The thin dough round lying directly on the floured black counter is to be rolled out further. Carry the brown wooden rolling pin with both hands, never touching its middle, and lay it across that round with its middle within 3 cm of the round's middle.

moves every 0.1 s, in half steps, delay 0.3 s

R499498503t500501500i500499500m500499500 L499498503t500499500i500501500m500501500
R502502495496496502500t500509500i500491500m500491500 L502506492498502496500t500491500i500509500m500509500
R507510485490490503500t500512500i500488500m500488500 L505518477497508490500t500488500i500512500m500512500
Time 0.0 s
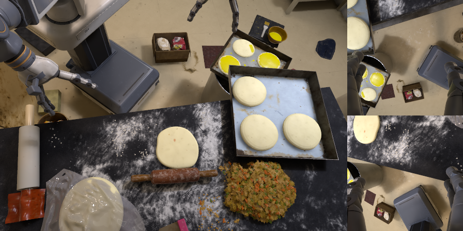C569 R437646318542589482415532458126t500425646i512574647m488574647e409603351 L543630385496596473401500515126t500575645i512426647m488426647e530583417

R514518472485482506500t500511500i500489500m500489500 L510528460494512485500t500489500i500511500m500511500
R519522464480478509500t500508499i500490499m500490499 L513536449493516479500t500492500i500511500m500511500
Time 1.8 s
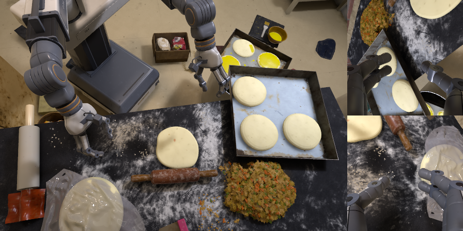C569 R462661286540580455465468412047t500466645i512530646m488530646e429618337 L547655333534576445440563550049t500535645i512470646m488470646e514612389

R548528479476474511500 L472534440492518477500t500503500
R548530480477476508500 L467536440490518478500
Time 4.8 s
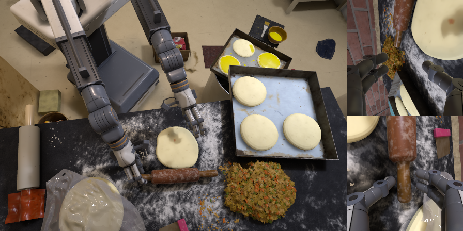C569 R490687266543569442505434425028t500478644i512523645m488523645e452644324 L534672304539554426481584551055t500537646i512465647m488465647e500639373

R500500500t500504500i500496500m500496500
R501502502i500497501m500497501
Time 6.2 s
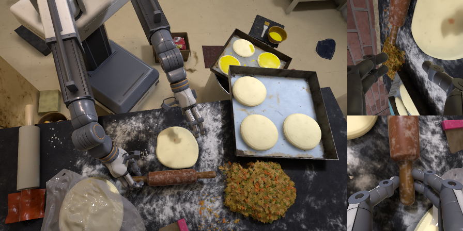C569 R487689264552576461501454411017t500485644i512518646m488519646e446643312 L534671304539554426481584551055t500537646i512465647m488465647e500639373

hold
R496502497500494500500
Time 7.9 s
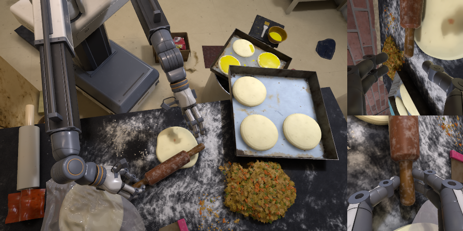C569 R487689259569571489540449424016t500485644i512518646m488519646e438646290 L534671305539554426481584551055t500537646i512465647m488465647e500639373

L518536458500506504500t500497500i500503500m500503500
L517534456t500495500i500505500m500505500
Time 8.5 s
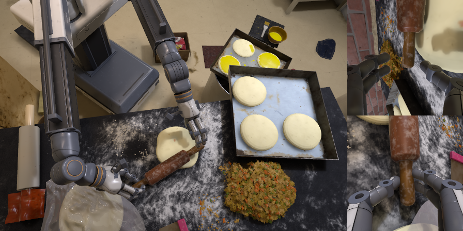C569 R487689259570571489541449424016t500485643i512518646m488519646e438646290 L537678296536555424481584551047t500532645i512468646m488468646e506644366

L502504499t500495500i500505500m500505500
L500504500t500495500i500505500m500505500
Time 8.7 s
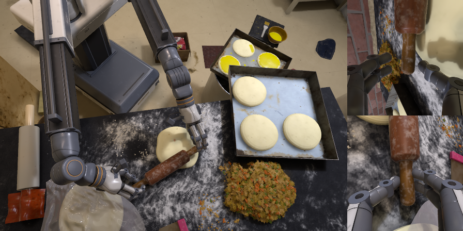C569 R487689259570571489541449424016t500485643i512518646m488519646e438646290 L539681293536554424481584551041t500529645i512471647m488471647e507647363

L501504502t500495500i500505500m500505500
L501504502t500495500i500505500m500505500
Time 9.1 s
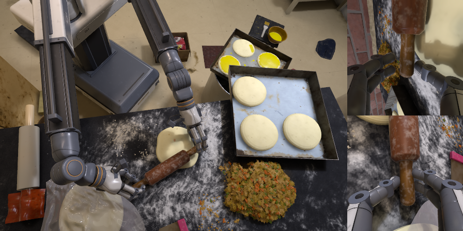C569 R487689259570571489541449424016t500485643i512518646m488519646e438646290 L539682293536554424481584551029t500523645i512477646m488477646e507648362

Lt500496499i500503499m500503499
Lt500488495i500509497m500508497
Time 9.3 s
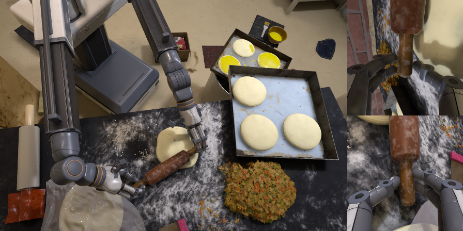C569 R487689259570571489541449424016t500485643i512518646m488519646e438646290 L539683293536554424481584551023t500520645i512480647m488480646e508648362

L500500500t500479491i500513494m500513494
Lt500479491i500515494m500515494
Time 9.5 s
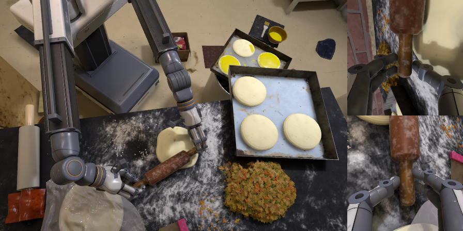C569 R487689259570571489541449424016t500485643i512518646m488519646e438646290 L539683292536554424481584551022t500520646i512481647m488481647e508649362

Lt500479491i500516494m500515494
hold
Lt500480491
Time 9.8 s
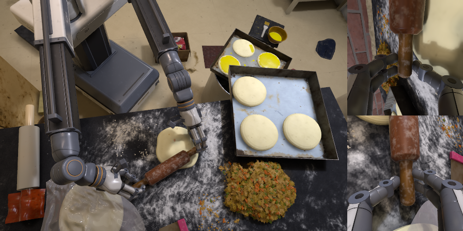C569 R487689259570571489541449424016t500485643i512518646m488519646e438646290 L539684292536554424481584551019t500518645i512482646m488483646e508649362

L500500500
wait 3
R502492504 L501486502501502502500
R504478511499502503500 L504474507
R508460532497506504500 L516468521497506504500
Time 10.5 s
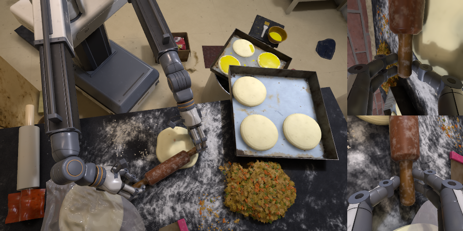C569 R487689259570571489541449425016t500485643i512518646m488519646e438646290 L539684292536554424481584551019t500518645i512482646m488482646e508649362

R514450554495510507500 L525468534495510507500
R518454570494514510500 L535478543494514510500
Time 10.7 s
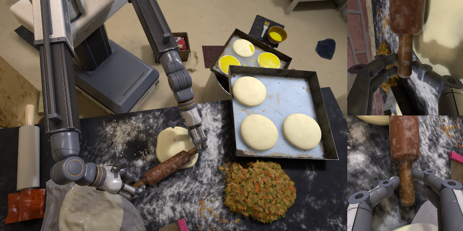C569 R487689259569571489541449424016t500484644i512518646m488518646e438645290 L540683292535555424480584551019t500518645i512482646m488483646e508648362

R519466576494514510500 L537492546494516510500
R520480574493512508500 L535504547494514510500
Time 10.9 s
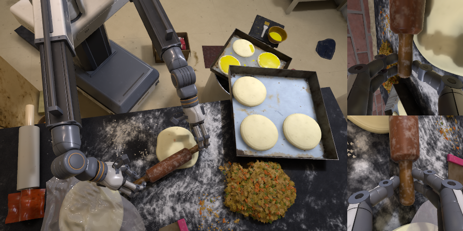C569 R488684263567573486539449424016t500484644i512518646m488518646e440642293 L542680295532555422480584551019t500518645i512482646m488483646e510646364

R519492565495510507500 L529512544495512507500
R514502547497506504500 L519514535
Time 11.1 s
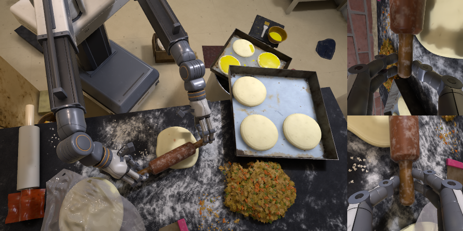C569 R490680270564575481537449422016t500484644i512518646m488518646e443637303 L545678299525554420480584550019t500518645i512482646m488483646e516644369

R510506531 L511510524499502503500
R504504516500500500500 L504506511
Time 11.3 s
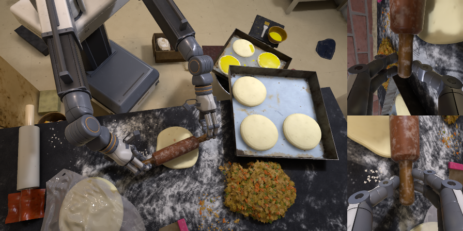C569 R492679277560576477535448422016t500484644i512518646m488518646e446634313 L549679304520553418480584550019t500518645i512482646m488483646e523645375

L500500504
hold
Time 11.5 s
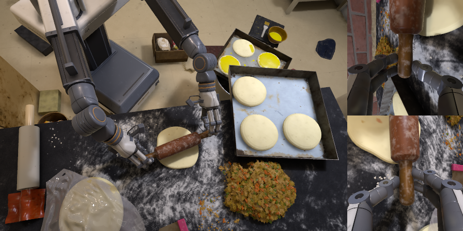C569 R494680282559577475534448422016t500484644i512518646m488518646e448634319 L551681307518553417480585549019t500518645i512482646m488483646e526647379

hold
R499508503 L497508504
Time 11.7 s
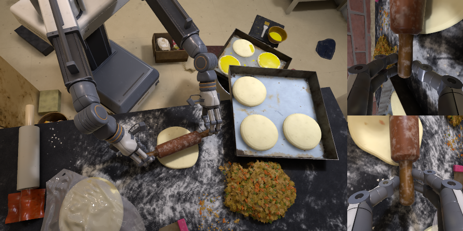C569 R494681283559577475534448421016t500484644i512518646m488518646e448635321 L551682308517553417479584549019t500518645i512482646m488483646e527648380

R497520504 L497518504
R500520504 L497520504
R499510503 L499512503
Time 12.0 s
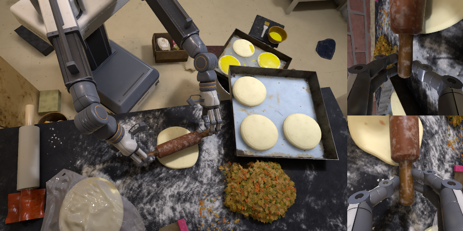C569 R494681283559577475534449421016t500484644i512518646m488518646e448635321 L551682308517553417479584549019t500518645i512482646m488483646e527648380

R499502503
hold
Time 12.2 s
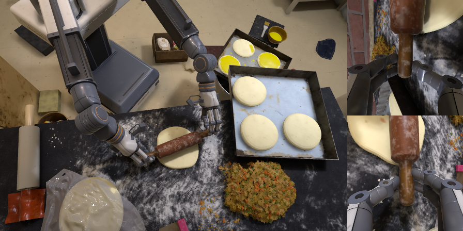C569 R494683283559577475534449421016t500484644i512518646m488518646e448637321 L551684308517553417479584550019t500518645i512482646m488483646e527650380

hold
Rt500510496i500490496m500490496 Lt500490496i500508497m500508497
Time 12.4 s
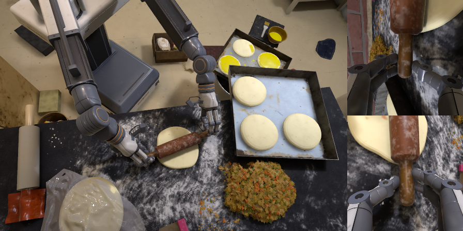C569 R494685283559577475534449421016t500484644i512518646m488518646e448639321 L551686308517553417479584549018t500518645i512482646m488482646e527652380

Rt500499500i500499500m500499500 Lt500501500i500501500m500501500
Rt500499500i500501500m500501500 Lt500502500i500499500m500499500
Rt500498500i500503500m500503500 Lt500502500i500498500m500498500
Rt500497500i500504500m500504500 Lt500503500i500496500m500496500
Rt500494500i500505500m500505500 Lt500505500i500495500m500495500
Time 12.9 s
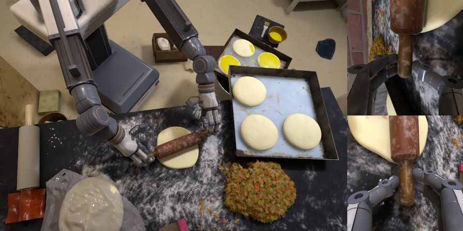C569 R494685283559577475534449421020t500482644i512519646m488520647e448639321 L551686308517553417479584549022t500520645i512481646m488481646e527652380

R499498503t500493501i500505500 Lt500505500i500495500m500495500
Ri500503500 Li500497500m500497500
Rt500497501
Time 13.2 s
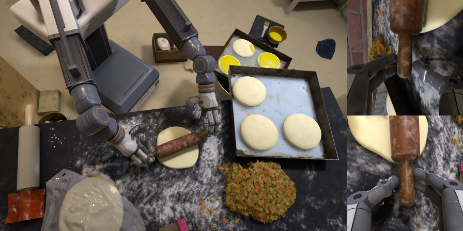C569 R494685283559577475534449421023t500481644i512521646m488522647e448639321 L551686308517553417479584550025t500521645i512479646m488479646e527652380

hold
R495490503t500491500i500508500m500508500 L498492508t500509500i500491500m500491500
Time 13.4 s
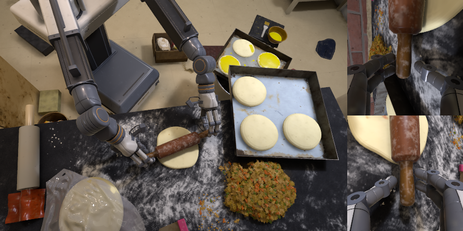C569 R494685283559577475534449421030t500477644i512524646m488524647e448639321 L551686308517553417479584550031t500524645i512476646m488476646e527652380

R488478507t500489500i500510500m500510500 L496484518t500511500i500490500m500490500
R478460510 L494470531m500491500
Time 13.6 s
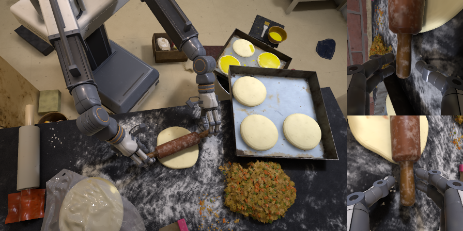C569 R494685283559577475534449421033t500475645i512525646m488525647e448639321 L551686308517553417479584550034t500526645i512475646m488475646e527652380

R469440515 L492454543
R466424517 L488438550
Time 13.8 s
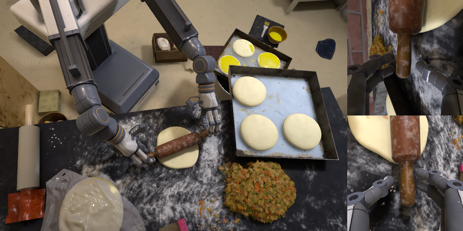C569 R494685283559577475534449421037t500473645i512527646m488527647e448639321 L551686308517553417479584550037t500528645i512473647m488473647e527652381

R467414516 L488428550
R471410514 L490422544
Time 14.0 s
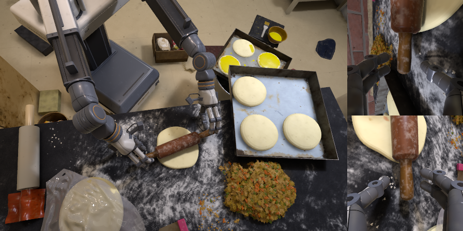C569 R492681284559577475534448422051t500465645i512533646m488533647e446636322 L551684311517553417479584549052t500535645i512466647m488466647e526649383

R474408514 L493420541
R477418512 L494426535
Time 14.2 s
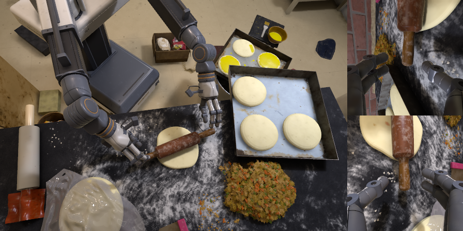C569 R488674286559577475534448422054t500464645i512535646m488535647e443630324 L549678317517553417479584549054t500536645i512465646m488465646e525644388

R482436508 L496442525
R490458503 L496462514
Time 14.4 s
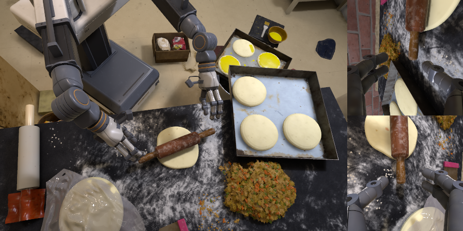C569 R485664287559577475534448422054t500464645i512535646m488535647e440622325 L548670321517553417479584549055t500537645i512465646m488465646e523638393

R496480502 L497482506
L499494503
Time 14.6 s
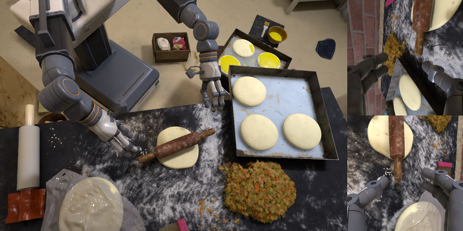C569 R482655288559577475535448422054t500464645i512535646m488535647e438615326 L548662325517553417479584549055t500537645i512465646m488465646e523631396

hold
hold
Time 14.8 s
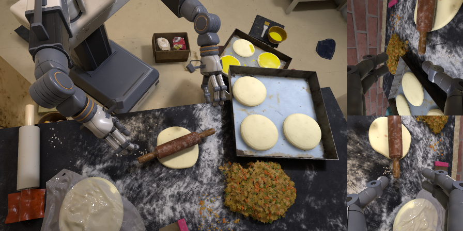C569 R481651288559577475534448422054t500464645i512535646m488535647e437611326 L547657327517553417479584549055t500537645i512465646m488465646e522627398

hold
hold
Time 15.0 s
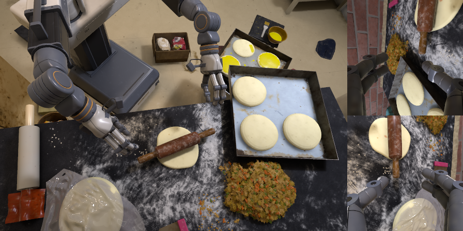C569 R481650288559577475535449422054t500464645i512535646m488535647e437611326 L547657327517553417479584550055t500537645i512465646m488465646e522627398

R499496503
hold
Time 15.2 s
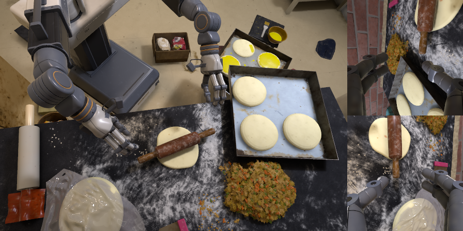C569 R481650288559577475535449422054t500464645i512535646m488535647e437611326 L547657327517553417479584550055t500537645i512465646m488465646e522627398

hold
hold
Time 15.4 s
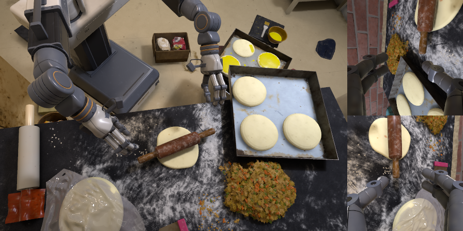C569 R481650288559577475535448422054t500464645i512535646m488535647e437611326 L547657327517553417479584550055t500537645i512465646m488465646e522627398

hold
hold
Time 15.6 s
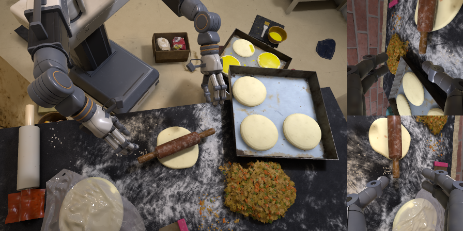C569 R481650288559577475535448422054t500464645i512535646m488535647e437611326 L547657327517553417479584549055t500537645i512465646m488465646e522627398

done
